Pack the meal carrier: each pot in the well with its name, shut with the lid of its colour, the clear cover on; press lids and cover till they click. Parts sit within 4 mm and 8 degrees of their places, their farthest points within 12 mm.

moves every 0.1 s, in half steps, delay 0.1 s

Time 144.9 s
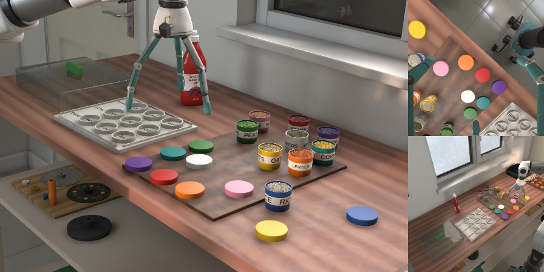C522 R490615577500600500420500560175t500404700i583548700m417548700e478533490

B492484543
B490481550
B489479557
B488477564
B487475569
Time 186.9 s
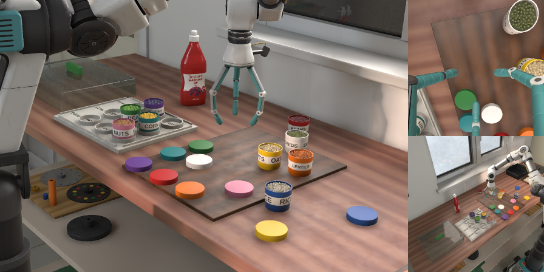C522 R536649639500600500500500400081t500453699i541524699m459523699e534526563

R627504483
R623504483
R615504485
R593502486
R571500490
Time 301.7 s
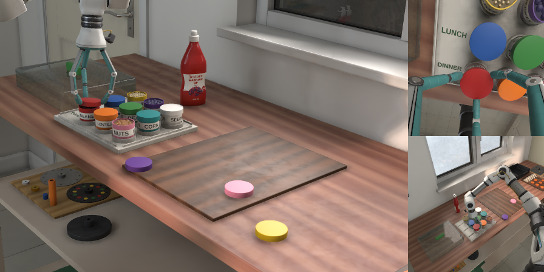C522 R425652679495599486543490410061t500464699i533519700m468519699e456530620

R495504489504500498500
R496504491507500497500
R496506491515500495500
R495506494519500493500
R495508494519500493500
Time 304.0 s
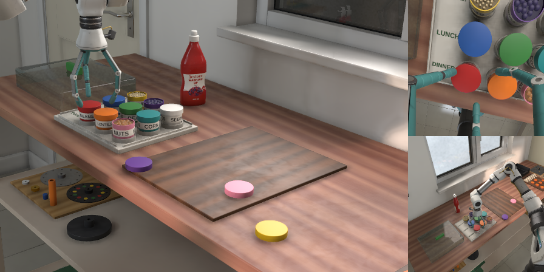C522 R433648671499600499543500410087t500450699i543525700m457526700e465526600

R594494399499500498500
R592498400e539534368
R589500399e517506383
R589500399e499482396
R591500399
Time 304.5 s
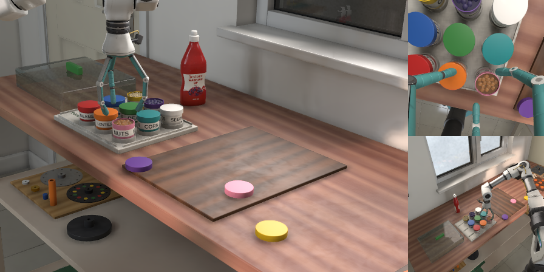C522 R454648650499600500543500410088t500450699i543525700m457525700e473530572

R591500399
R593502398
R593502398
R595502397
R596502399
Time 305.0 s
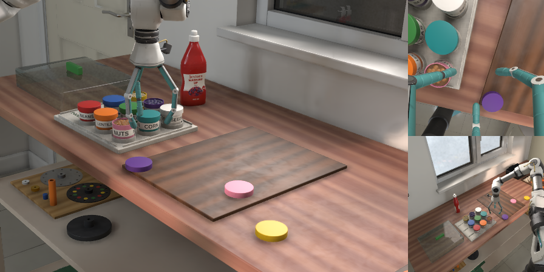C522 R475648629499600500543500410088t500450699i543525700m457525700e468523554

R594502399
R594504399
R593504398
R593504398
R594504399501500497500
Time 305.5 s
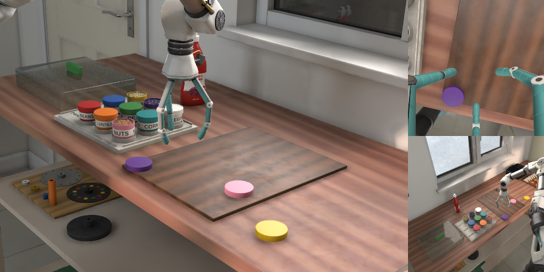C522 R496649607499600499543500410088t500450699i543525700m457525700e465523541

R594504399
R592506400
R590512401
R588522407
R579532415
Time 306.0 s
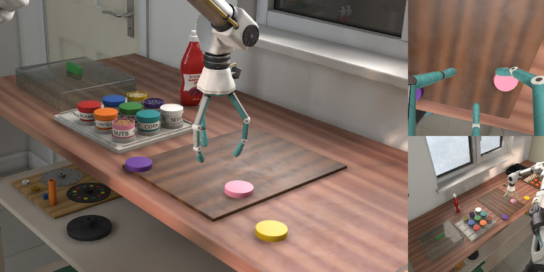C522 R517652586500600500543500410088t500450699i543525700m457525700e464528532

R558542437
R536544460
R515532481
hold
hold
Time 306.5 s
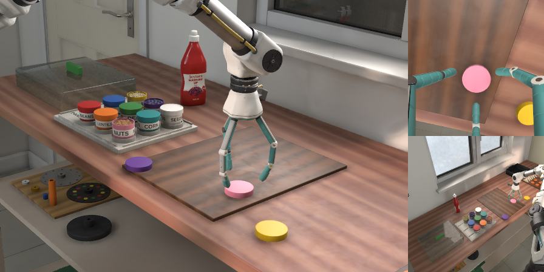C522 R528660575500600500543500410088t500450699i543525700m457525700e467535532

hold
hold
hold
R497496504
R495496504
hold
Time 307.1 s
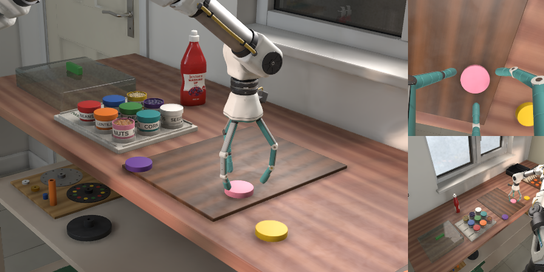C522 R528660575500600500543500410088t500450699i543525700m457525700e467534532

hold
hold
R497514499t500503500i498498500m502498500
R497528499t500505500i496497500m504497500
R497532499t500505500
R498524501t500505500i496498500m504498500
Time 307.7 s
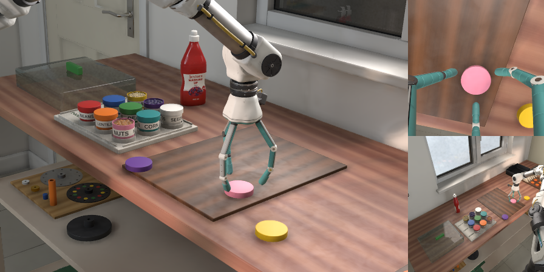C522 R528663575500600500543500410081t500454699i541523700m459523700e468536533

R498512501t500505500i495498500m504498500
Rt500505500i495498500m504498500
Rt500505500i495497500m504498500
Rt500505500i496497500m504498500
Rt500505500i495497500m504497500
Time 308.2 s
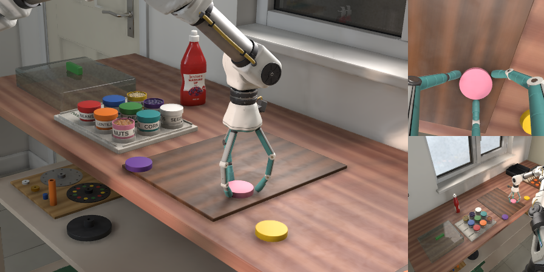C522 R528666575500600500543500410066t500461699i534520700m465520700e469537533

R496492500t500505500i495497500m504497500
R496476500t500502500i496498499
R495454503t500506499i491495498m509495498
R483426515500502500500t500508498i489493497m512493497
R466408530500504500500
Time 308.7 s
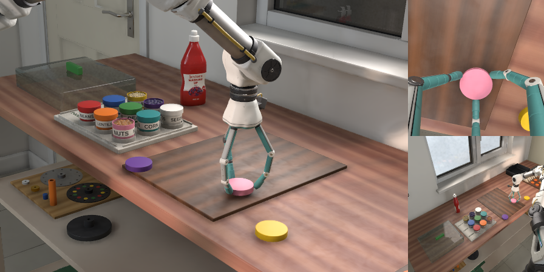C522 R528661575500600500543500410062t500464699i532518700m466519700e467534532

R439414554501508502500i490494498m511494498
R419434572501512502500
R407460587501516502500
R402480592500518500500
R399492595500518500500
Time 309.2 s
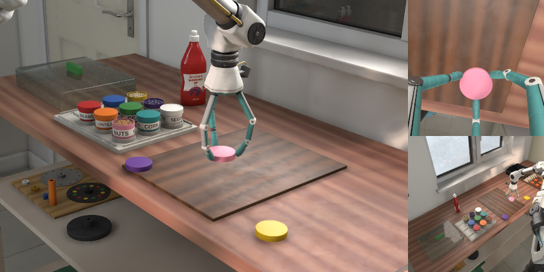C522 R513647589500600500535500406061t500464699i532518699m467519699e462521535

R397498596500516500500
R397498596501516502500
R397498594501516502500
R398498593501518502500
R398498593501516502500
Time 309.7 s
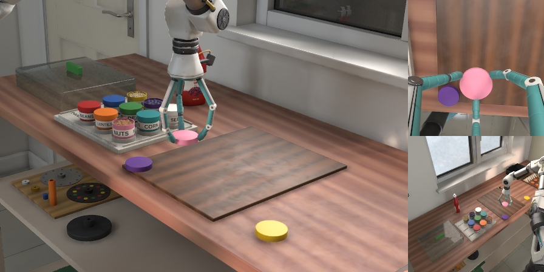C522 R491647609500600500523500403061t500464699i532518699m467519699e463516547

R397498594501516502500
R397498594500516500500
R397498594500518500500
R398498593502518499500
R401498590503518501500i489495498
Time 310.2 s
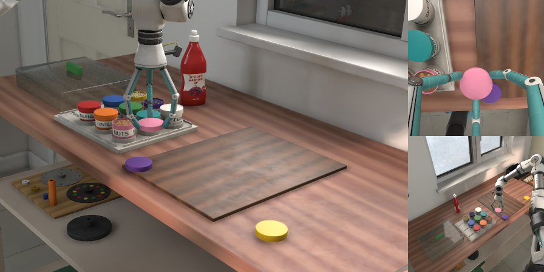C522 R467647631500600499510499400061t500464699i532518699m467519699e464514565

R407496583503516501500
R420496569501516502500
R438496552501516502500
R464498531
R482498513503506501500
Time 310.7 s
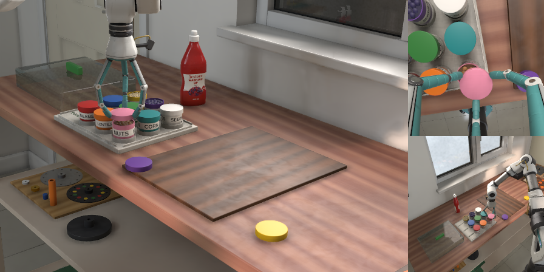C522 R452647645500600499499499400061t500464699i531518699m467519699e463513580

hold
hold
hold
hold
R498498496
R499496494
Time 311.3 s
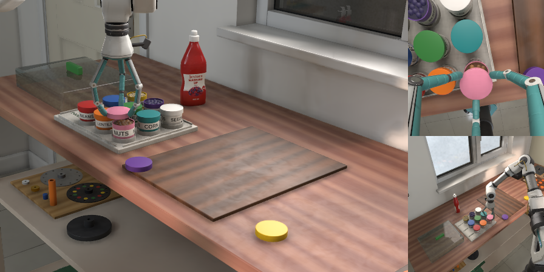C522 R451647646500600500497500400061t500464699i531518699m467519699e463513581

hold
hold
hold
hold
R511506510491500504500
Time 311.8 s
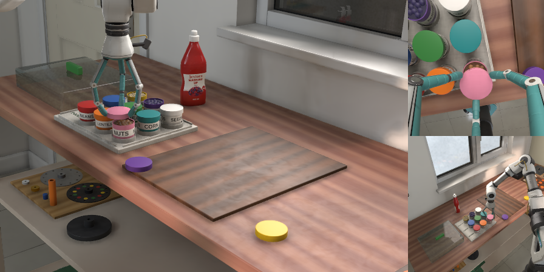C522 R451647645500600500497500400061t500464699i531518699m467519699e463513580

R526514521486500511500
R526520521483500515500
R515520513485500514500
R503516501
R496512497
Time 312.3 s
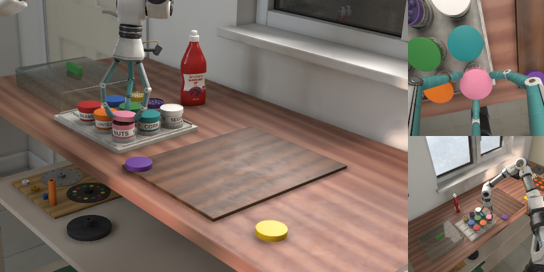C522 R455651648491599489498489401061t500464699i531518699m467519699e467522586

R493506495
R490502494
R489502492503500496500
R491504491506500495500
R492506493511500490500
